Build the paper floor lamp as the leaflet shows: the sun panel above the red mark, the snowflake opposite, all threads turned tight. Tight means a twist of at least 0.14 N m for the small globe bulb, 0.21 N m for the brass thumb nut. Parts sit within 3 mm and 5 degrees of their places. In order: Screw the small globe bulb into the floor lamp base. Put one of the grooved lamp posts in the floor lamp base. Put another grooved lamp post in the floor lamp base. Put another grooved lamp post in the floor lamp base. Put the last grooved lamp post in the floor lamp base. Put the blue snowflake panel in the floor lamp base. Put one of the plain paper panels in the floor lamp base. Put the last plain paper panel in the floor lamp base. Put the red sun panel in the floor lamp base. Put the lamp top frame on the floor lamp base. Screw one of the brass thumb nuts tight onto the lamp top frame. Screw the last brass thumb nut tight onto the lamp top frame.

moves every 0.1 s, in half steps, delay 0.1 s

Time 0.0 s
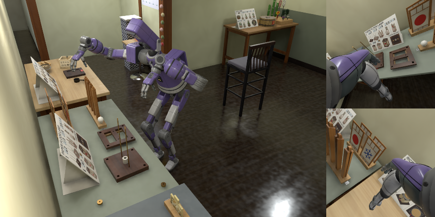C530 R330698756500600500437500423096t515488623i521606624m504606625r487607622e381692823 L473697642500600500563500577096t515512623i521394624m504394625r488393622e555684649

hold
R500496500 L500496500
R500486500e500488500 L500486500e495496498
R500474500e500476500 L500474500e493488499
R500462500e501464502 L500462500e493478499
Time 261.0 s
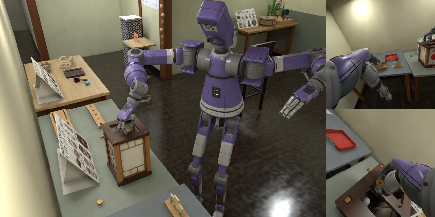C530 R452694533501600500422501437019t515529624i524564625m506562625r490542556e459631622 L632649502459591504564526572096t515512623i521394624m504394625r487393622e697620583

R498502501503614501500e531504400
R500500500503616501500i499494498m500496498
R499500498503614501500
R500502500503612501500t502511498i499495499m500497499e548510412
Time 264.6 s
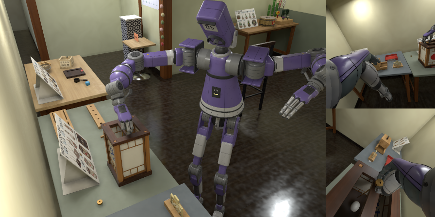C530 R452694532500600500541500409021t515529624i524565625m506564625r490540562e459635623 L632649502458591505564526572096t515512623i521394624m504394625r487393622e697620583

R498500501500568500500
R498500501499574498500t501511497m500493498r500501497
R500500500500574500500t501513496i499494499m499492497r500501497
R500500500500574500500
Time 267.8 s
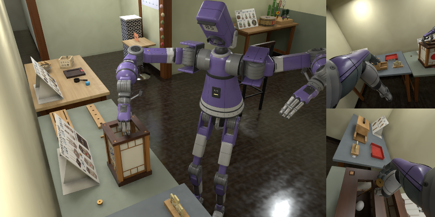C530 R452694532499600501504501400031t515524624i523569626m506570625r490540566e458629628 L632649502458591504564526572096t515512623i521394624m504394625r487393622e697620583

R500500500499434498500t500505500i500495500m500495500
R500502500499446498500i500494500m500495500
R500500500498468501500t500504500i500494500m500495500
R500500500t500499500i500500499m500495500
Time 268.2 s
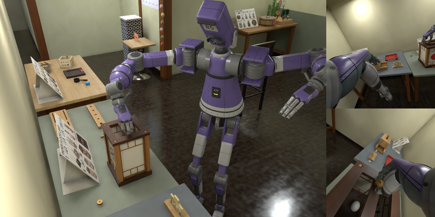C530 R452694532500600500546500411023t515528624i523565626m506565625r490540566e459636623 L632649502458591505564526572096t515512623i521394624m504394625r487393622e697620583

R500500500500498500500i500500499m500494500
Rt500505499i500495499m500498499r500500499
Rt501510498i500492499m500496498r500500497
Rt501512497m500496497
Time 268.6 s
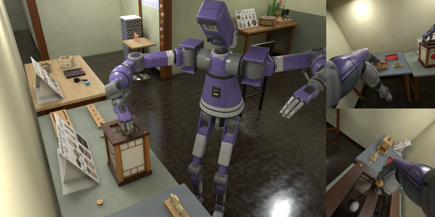C530 R452694532500600500548500412021t515527624i524564626m506563626r490540566e459636622 L632649502458591505564526572096t515512623i521394624m504394625r487393622e697620583

Rt501510497r500500497
Rt501509498r500500497
R499500503500506500500t501509498i498493498r500500497
R499502503501526502500t501510498r500500497
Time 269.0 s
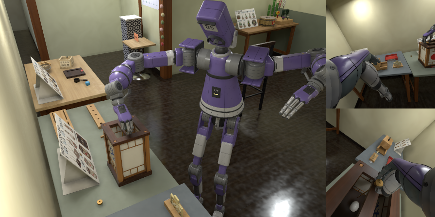C530 R452694532500600500547500412020t515528624i525564626m507562625r490540562e459636622 L632649502458591505564526572096t515512623i521394624m504394625r487393622e697620583

R499502503501548502500t501512497i498492497m499495498r500500497
R499502503500562500500t502513497i499491498m499494498
R499502503500572500500r500501498
R499502503500574500500t503512497i498491498r500501498
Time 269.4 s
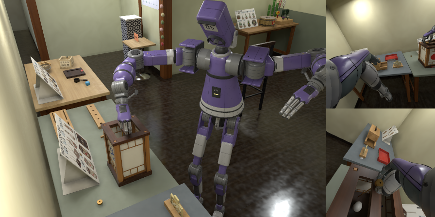C530 R452694532500600501513501401019t514530624i524564626m506563625r490540558e458634627 L632649502458591505564526572096t515512623i521394624m504394625r487393622e697620583

R499502503500576500500i498490497
R499502503500576500500
R500502500501578502500t503512497r500501499
R500502500501592502500
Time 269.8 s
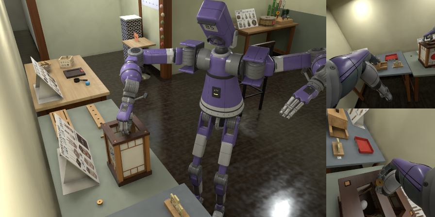C530 R452694533500600501458501409018t514529624i524564626m506562625r490541557e458631629 L632649502458591505564526572096t515512623i521394624m504394625r487393622e697620583

R500502500501606502500e507498438
R500502500499614503500m500495498r500501499
R498502501501614502500e523500406
R498502501501614502500
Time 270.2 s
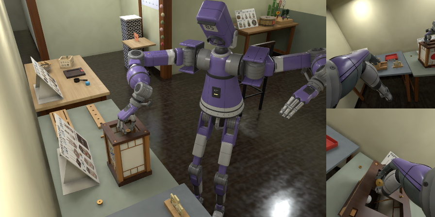C530 R452694533500600500406500466018t514529624i524563626m506561625r490542556e459632617 L632649502459591505564526572096t515512623i521394624m504394625r487393622e697620583

R497502499501614502500t503514496m500497499
R497502499501616502500e544514404
R500502500503612501500t503511497i498494498m500498499e548504409
R500502500503592501500t502504500i500499500m500499500e546494426
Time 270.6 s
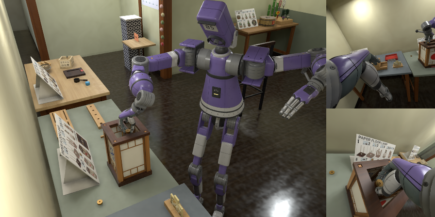C530 R452694533500600499412500547019t513527624i524562625m506561625r490543555e467634597 L632649502459591504564526572096t515512623i521394624m504394625r487393622e697620583

R498502501501560502500t501500500i500501500m500501500e534488452
R497500499501512502500t501499500i500502500m500501500e511480486
R497502499500464500500t501499500i500503500m500502500
R498502501500424500500t501499500i500503500m500503500
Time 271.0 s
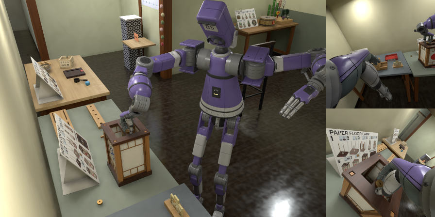C530 R452694533500600500425499566023t513525625i524564625m506562625r490543555e472630589 L632650502459591505564526572096t515512623i521394624m504394625r487393622e697620583

R498498501500398500500t501496500i500507500m500506500r500499502e459472574
R500500500502386499500i500505500m500506500r500499505
R502500499501388497500t501498499r500499505
R502502499499386498500t501500500r500499505
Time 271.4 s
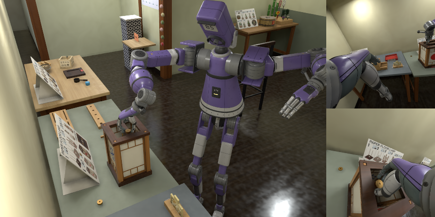C530 R452694533500600501400500493033t514521624i524570626m506569625r490542559e463626606 L632649502458591505564526572096t515512623i521394624m504394625r487393622e697620583

R500498500499386498500t501502500m501501500r500499505
R501498502499388498500r500499505e479504593
R500500500499390498500t500502500
R499500498497404499500
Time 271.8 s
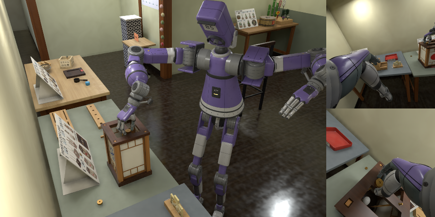C530 R452694533500600502430501428032t515523624i524570626m507570625r490540565e459627621 L632649502458591504564526572096t515512623i521394624m504394625r487393622e697620583

R497498499497416499500r500500501
R497498499499422498500e499500516
R496498497499426498500
R496498497497428499500
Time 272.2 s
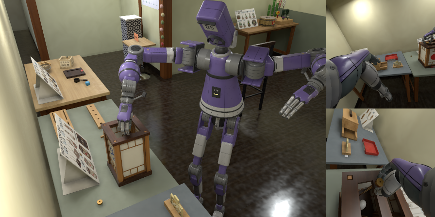C530 R452694533499600501493501400031t515524624i524570626m507570625r490540566e458628629 L632649502458591504564526572096t515512623i521394624m504394625r487393622e697620583

R499500498497430499500t500501500i500498500m500499500e499536485
R499500498499434498500t500505500i500494500m500495500
R500500500500438500500
R500498500500460500500t500505500i500499500m500495500
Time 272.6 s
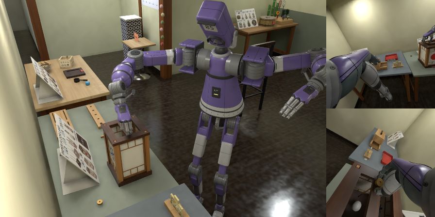C530 R452694533500600500541500409024t515527624i524567626m507566625r490540566e458635623 L632649502458591504564526572096t515512623i521394624m504394625r487393622e697620583

R500500500500484500500t500505500m499500500
Rt500503499i499496499m500499499
Rt500508498i499493499m500496499r500500498
Rt501512496i499490498m500492497r500500497
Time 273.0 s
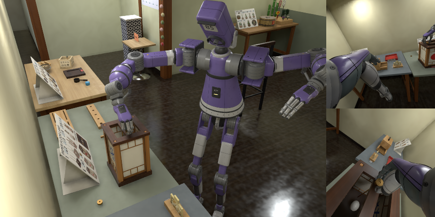C530 R452694533500600500548500412022t515529624i524566626m506566625r490540566e459635622 L632649502458591504564526572096t515512623i521394624m504394625r487393622e697620583

Ri499492498
Rt500508497i499494498m500496498r500500497
Rr500500497
hold
R500500500500516500500t500509498i499495499r500500497
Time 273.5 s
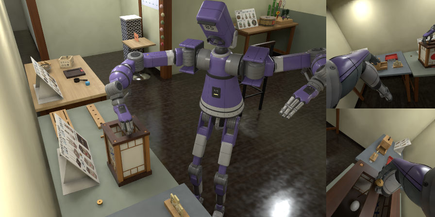C530 R452694532500600500547500412021t515529624i524564625m507565625r490540561e459635622 L632649502458591505564526572096t515512623i521394624m504394625r487393622e697620583

R500500500500538500500
R498500501500556500500r500501497
R498500501500568500500
R500500500500572500500t501511497i499494498m499495498r500501498
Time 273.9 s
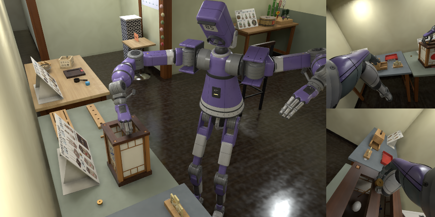C530 R452694533500600500518501402020t515529624i524565626m507565625r490541558e458633628 L632649502458591505564526572096t515512623i521394624m504394625r487393622e697620583

R500500500500576500500t501512497i499493498m499494498r500501498
R500500500500578500500t502513497
R497500499500578500500r499501499
R497500499500586500500i498493498
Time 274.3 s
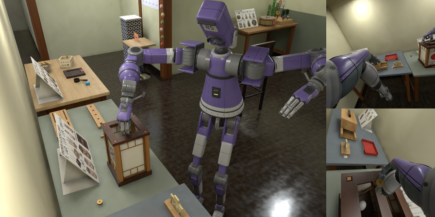C530 R452694533500600501471501404020t514530624i525564625m506565624r490542556e458630629 L632649502458591505564526572096t515512623i521394624m504394625r487393622e697620583

R499502498500598500500
R499502498500606500500
R497502499501612502500e519498412
R497500499501616502500
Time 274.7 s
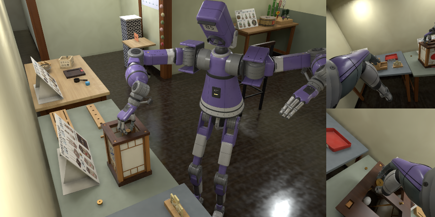C530 R452694533501600500411501455020t515529624i524564625m506564624r489543556e460631614 L632649502459591504564526572096t515512623i521394624m504394625r487393622e697620583

R497500499501614502500
R497502499501614502500e540510402
R497502499502616499500
R498502501502604499500t502507498i499497499m500498499e548508420
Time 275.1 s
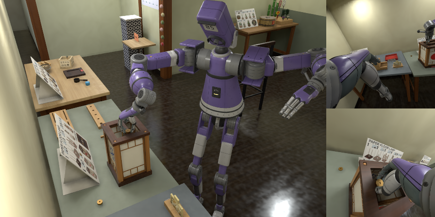C530 R452694532500600499404500527020t513528624i524563625m506563624r489543556e466632599 L632649502459591505564526572096t515512623i521394624m504394625r487393622e697620583

R498502501502578499500t501500500i500501500m500499500e539498440
R498500501t501499500m500501500e522484469
R498500501500488500500t501499500i500502500m500502500e497478504
R500500500500442500500t501499500i500503500m500503500
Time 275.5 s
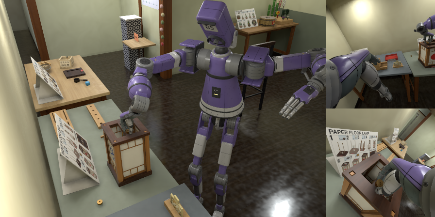C530 R452694532500600500433500574022t513526625i524564625m505564624r489543556e473632587 L632649502459591505564526572096t515512623i521394624m504394625r487393622e697620583

R498502501500408500500t501498500i500504500m500503500
R501502502499392498500t500497500i500504500
R501500502499388498500
R500500500499388498500i500502500r500500501
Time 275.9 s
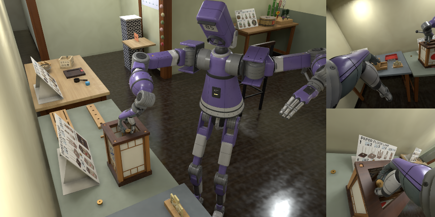C530 R452694532500600500401500513029t514523625i524568625m506567624r489543556e464627604 L632649502458591505564526572096t515512623i521394624m504394625r487393622e697620583

R500500500499386498500t500500499m500501500r500499505e469496596
R500500500500384500500t501501500m501502501r501497506
R502498499499390498500r501497507
R500498500499398498500r500499505e491504563
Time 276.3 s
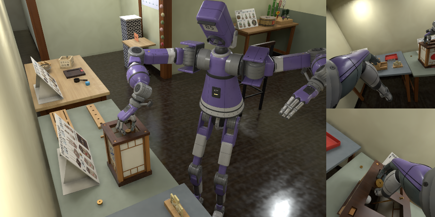C530 R452694532500600501418500443031t514523624i524569625m506568625r489541560e459627619 L632649502458591505564526572096t515512623i521394624m504394625r487393622e697620583

R497498499497410499500r500500504
R497498499497424499500
R497500499497428499500
R499498498498428496500r500500501
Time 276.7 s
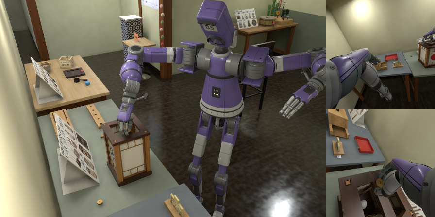C530 R452694533499600501479501402031t515524625i524569625m506569625r490540565e458629629 L632649502458591505564526572096t515512623i521394624m504394625r487393622e697620583

R497498499499430498500
R499498498497430499500t500504500i500498500m500497500e501536479
R499500498500434500500t500506500i500496500m500495500
R500502500500446500500m500495500
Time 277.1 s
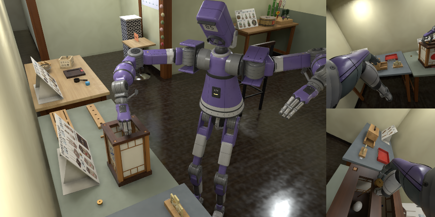C530 R452694532500600500530500405028t515525625i524568625m506568625r490540566e458635624 L632649502458591505564526572096t515512623i521394624m504394625r487393622e697620583

R501500497498468501500t500505500i500496500m500495500
R500500500t500500499i500496500m500495500
Rt500501500i500501500m500499500
Rt500507498i499498499m500498498r500500499
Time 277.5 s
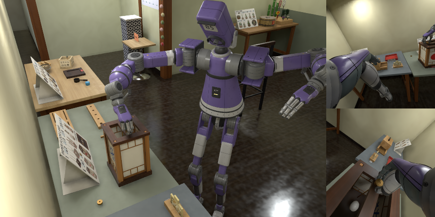C530 R452694532500600500548500412022t515527625i524565626m507563626r490540566e459636622 L632649502458591504564526572096t515512623i521394624m504394625r487393622e697620583

Rt501513497i499496499m500496498r500500497
Rt501516495i499493498m499493497
Rt502514496r500500497
Ri499493498r500500497
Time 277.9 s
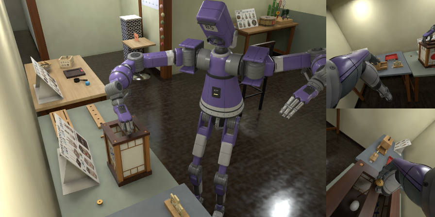C530 R452694532500600500548500412019t515530624i524565625m506563625r490540563e459636622 L632649502458591505564526572096t515512623i521394624m504394625r487393622e697620583

R500500500500506500500
R502500499502526499500r500500497
R502500499502548499500r500501497
R502500499500562500500
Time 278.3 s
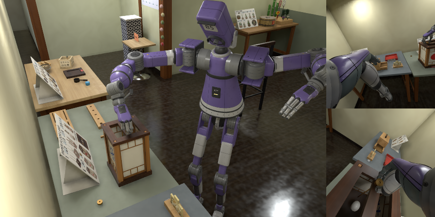C530 R452694532500600501531501405019t515530624i524565625m506563625r490540560e458635625 L632649502458591505564526572096t515512623i521394624m504394625r487393622e697620583

R502500499500570500500t502514496r500501497
R502500499500574500500
R502500499500574500500
R502500499500576500500r500501499
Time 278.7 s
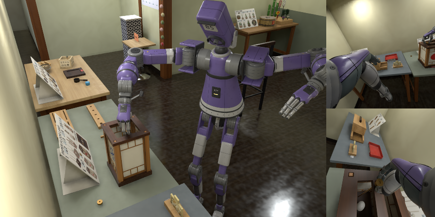C530 R452694533500600501485501401019t514530624i524565625m506563625r490541557e458632629 L632649502458591505564526572096t515512623i521394624m504394625r487393622e697620583

R501500497500578500500
R501500497501590502500
R499500498501604502500e509494437
R499500498501610502500
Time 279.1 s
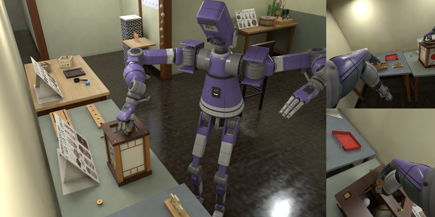C530 R452694533501600501430501429019t514530624i524564625m506563625r490542556e458631625 L632649502459591504564526572096t515512623i521394624m504394625r487393622e697620583

R498500496501614502500
R498500496503614501500e530504398
R497500499503618501500
R497500499504616503500
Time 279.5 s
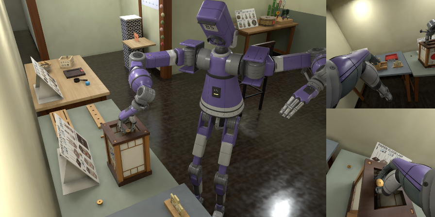C530 R452694532501600500400501504019t513529624i523564625m506562625r490542556e462631607 L632649502459591505564526572096t515512623i521394624m504394625r487393622e697620583

R499500498504612503500t504512497i499496499m500496498r500501500e549514411
R500502500503594501500t502505499i500499499m500498499e547498423
R497500499503568501500t500499500i500501500m500501500r500499500e539486445
R497500499502518499500i500501500m500501500r500499500
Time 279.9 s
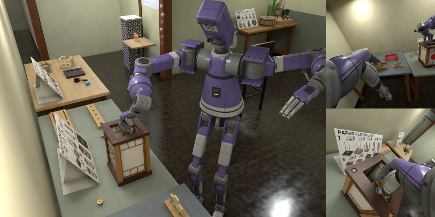C530 R452694532500600500429500570020t512528624i523564625m506563625r490543556e471633589 L632649502458591504564526572096t515512623i521394624m504394625r487393622e697620583

R498500501500470500500t501498500i500502500m500502500
R498500501500426500500t501498500i500503500m500502500e469476549
R498500501500400500500t501497500i500504500m500503500
R501500502501390497500t501497500i500502500
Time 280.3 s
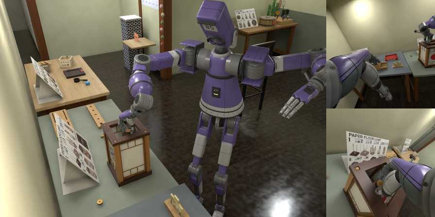C530 R452694532500600500407500536027t513525624i523567625m505566625r490542556e468628596 L632649502458591504564526572096t515512623i521394624m504394625r487393622e697620583

R501502502501388497500
R500500500499388498500t500499500m500501500
R500500500499384498500t501500500m500502500r500499505
R501500502499388498500i500501501r500498506e478500591
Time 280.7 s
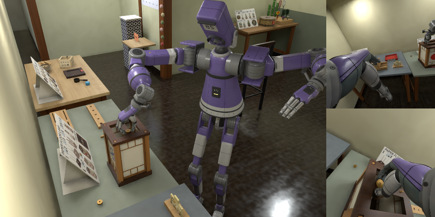C530 R452694532501600501411501454030t513523624i523568625m505568625r490542557e460628616 L632649502458591505564526572096t515512623i521394624m504394625r487393622e697620583

R499500503497390499500t501501500m501502500r500498506
R498498501497404499500t501501500r500500505
R497498499497420499500i500501500r500500504
R497500499499426498500
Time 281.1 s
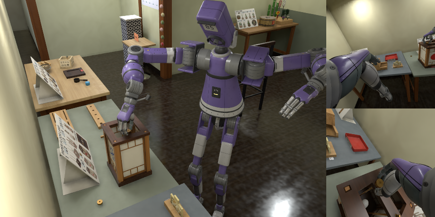C530 R453694532500600501464501407031t514524624i523569626m506570625r490540564e458628628 L632649502458591504564526572096t515512623i521394624m504394625r487393622e697620583

R497500499499428498500
R496500497499430498500
R497500499499428498500
R499500498499432498500t500505500i500495500m500495500e503534474
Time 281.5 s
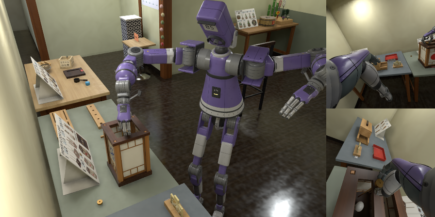C530 R452694532500600501509501400031t515524624i523570625m506570625r490540566e458631628 L632649502458591504564526572096t515512623i521394624m504394625r487393622e697620583

R500500500499436498500
R500502500500454500500i500495500
R500500500498478501500t500504500i500495500m500495500
R500500500t500499500i500499500m500495500
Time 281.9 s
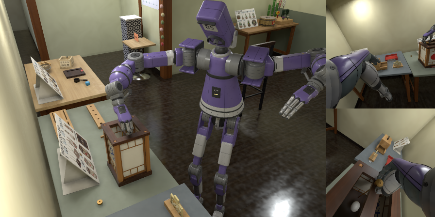C530 R452694532500600500548500412023t515527625i524565626m506565625r490540566e459636622 L632649502458591505564526572096t515512623i521394624m504394625r487393622e697620583

Rt500501500i500499500m499500500
Rt500506499i500497499m500498499
Rt501513497i499494498m500496498r500500497
Rt501512497
Rt500512497i499494499m500494498r500500497
